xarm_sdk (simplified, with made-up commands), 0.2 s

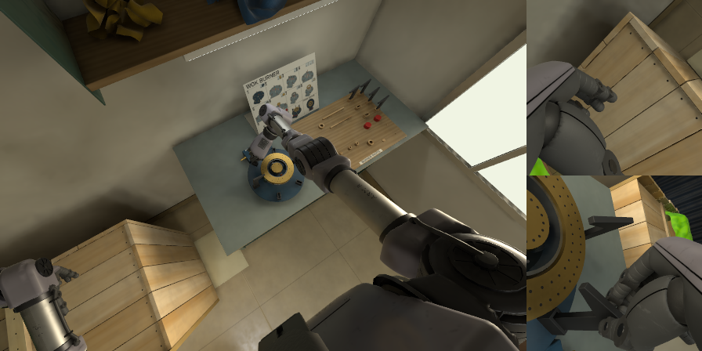R 581 -213 137, 36 28 -89, -60 80 1, 2, tips 15 37 124, 21 54 125, 5 54 125, -12 43 56, -28 41 51. L 411 524 293, -54 21 -82, -84 -13 52, 96, tips 15 12 123, 26 -105 124, 5 -106 125, -16 -106 122, -40 -102 103. Base. Camera 208 -29 944, 31 -19 -93, -53 -85 0
right.set_servo_cartesian([581.0, -212.7, 136.6, 179.2, 27.1, -143.8])
right.set_gripper_position(16)
right.move_thumb(14.6, 37.2, 123.7)
right.move_index(21.1, 54.3, 125.1)
right.move_middle(5.0, 53.8, 124.7)
right.move_ring(-11.7, 42.5, 55.9)
right.move_little(-27.8, 40.5, 51.1)
left.set_servo_cartesian([411.1, 523.7, 292.5, 147.4, 14.6, -90.1])
left.set_gripper_position(850)
left.move_thumb(15.0, 12.0, 123.1)
left.move_index(25.9, -105.4, 124.4)
left.move_middle(5.0, -106.2, 125.3)
left.move_ring(-16.1, -106.4, 121.7)
left.move_little(-39.7, -102.0, 103.2)
base.move(0.0, 0.0, 0.0)

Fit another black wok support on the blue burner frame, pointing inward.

right.set_servo_cartesian([579.8, -211.7, 137.5, 179.2, 26.9, -143.8])
right.set_gripper_position(0)
right.move_thumb(18.0, 64.5, 111.6)
right.move_index(20.1, 37.7, 117.4)
right.move_middle(5.0, 40.3, 116.9)
right.move_ring(-11.6, 42.6, 55.8)
right.move_little(-27.6, 40.6, 51.1)
left.set_servo_cartesian([410.3, 524.0, 292.3, 147.4, 14.6, -90.1])
base.move(0.1, -0.1, 0.0)
